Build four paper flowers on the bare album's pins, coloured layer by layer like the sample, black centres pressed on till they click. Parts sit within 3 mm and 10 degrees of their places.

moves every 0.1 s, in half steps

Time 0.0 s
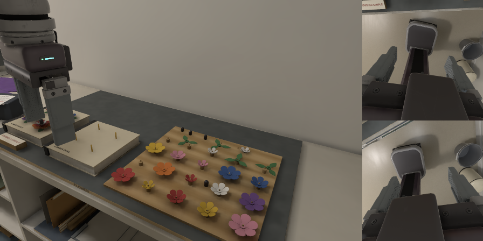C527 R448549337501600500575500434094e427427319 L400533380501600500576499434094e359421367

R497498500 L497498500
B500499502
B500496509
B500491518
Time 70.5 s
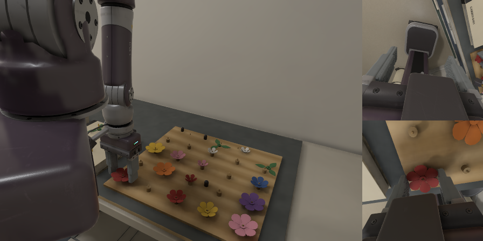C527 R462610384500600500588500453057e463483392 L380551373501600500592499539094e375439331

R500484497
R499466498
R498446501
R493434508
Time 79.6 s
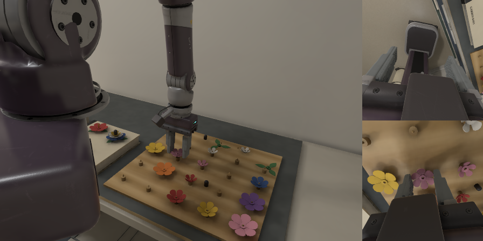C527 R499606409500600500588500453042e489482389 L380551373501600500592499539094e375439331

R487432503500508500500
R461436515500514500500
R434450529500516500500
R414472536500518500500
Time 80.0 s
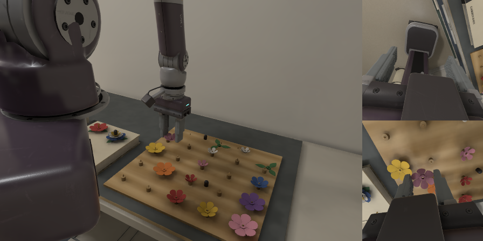C527 R492593412500600500584500445042e482472388 L380551373501600500592499539094e375439331

R406488542500518500500
R405498541500516500500
R405500541501516502500
R405500541501518502500
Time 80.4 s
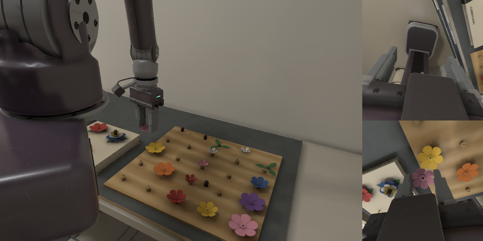C527 R472592421501600500576499435042e467471392 L380551373501600500592499539094e375439331

R402498540501518502500
R402498540501518502500
R403500542501518502500
R403504542501518502500
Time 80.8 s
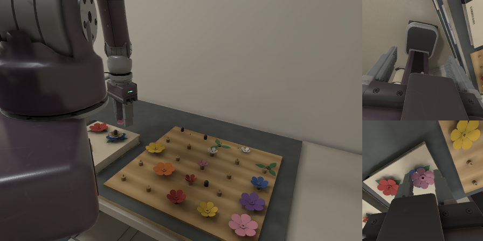C527 R452592430501600500567499426042e454474395 L380551373501600500592499539094e375439331

R406506542501516502500
R414510536501516502500
R428512531501516502500
R444512523501516502500
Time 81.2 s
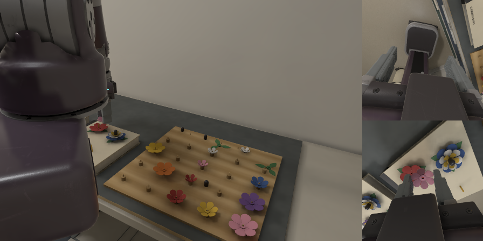C527 R435594438501600500558499418042e443481397 L380551373501600500592499539094e375439331

R461510515501512502500
R479504506
R491500502
hold
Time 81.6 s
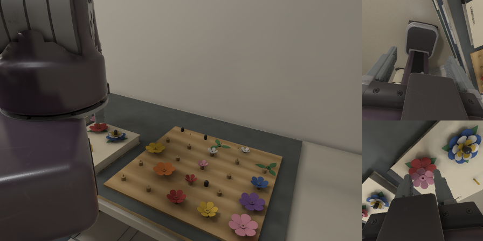C527 R429596440500600500553500415042e440483398 L380551373501600500592499539094e375439331

hold
R502504499
R502508499500502500500
R500510500
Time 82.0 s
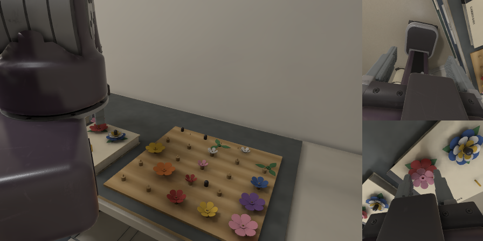C527 R430597440500600500553500415042e440485399 L380551373501600500592499539094e375439331

R499508498
R500508497
R500508497
R500510497
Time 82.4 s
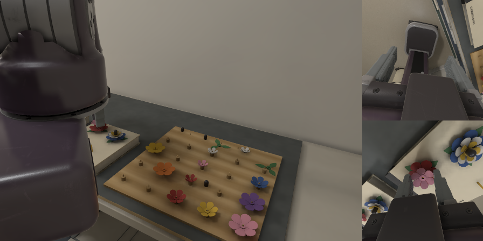C527 R430599440500600500552500415042e440486399 L380551373501600500592499539094e375439331

R499512498
R499512498
R499512498
hold
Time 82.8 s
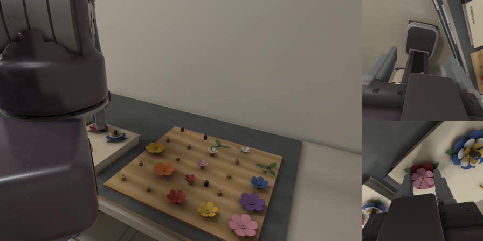C527 R430602440500600500552500415042e440489400 L380551373501600500592499539094e375439331

hold
hold
R500498497500500500508
hold
hold
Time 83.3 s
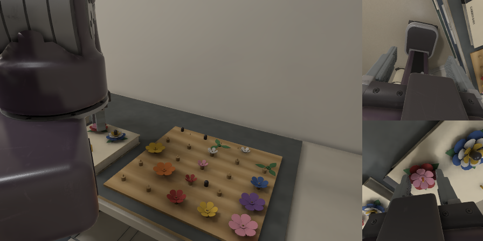C527 R430603440500600500552500415050e440489400 L380551373501600500592499539094e375439331

hold
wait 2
R499478498
R502460496
R523450490
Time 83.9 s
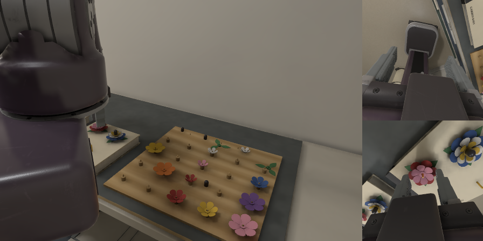C527 R430597440500600500553500415050e440486399 L380551373501600500592499539094e375439331

R551454484500498500488
R580470479
R598488472500496500500
R606496471500494500500
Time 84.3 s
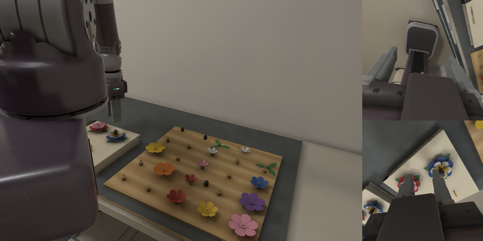C527 R448592436499600500555501416038e450478397 L380551373501600500592499539094e375439331

R606498471499494498500
R605498472499494498500
R606498471500494497500
R606498471502492499500
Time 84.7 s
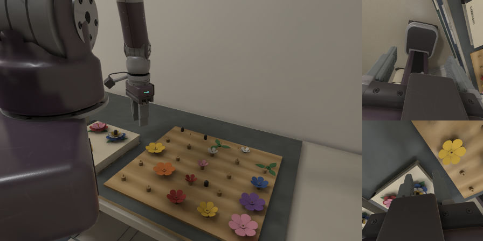C527 R470592430500600501558501419038e464475395 L380551373501600500592499539094e375439331

R606498471500492500500
R608500469499492498500
R606500471500494497500
R606506471500494497500
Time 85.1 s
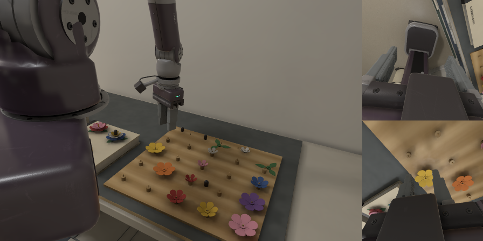C527 R493593425499600501562501422038e479475392 L380551373501600500592499539094e375439331

R605512472499494498500
R602520472499492498500
R602524472502492499500
R594526475502492499500
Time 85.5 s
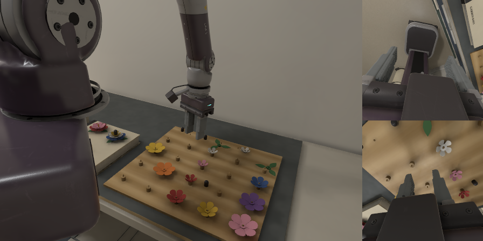C527 R514597419499600501566501425038e493480388 L380551373501600500592499539094e375439331

R583524476500494497500
R562520482500494497500
R543512487
R522506493
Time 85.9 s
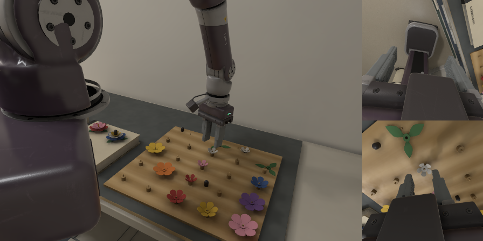C527 R526601416500600501569501428038e502486385 L380551373501600500592499539094e375439331

hold
hold
hold
R498506497
R498514497
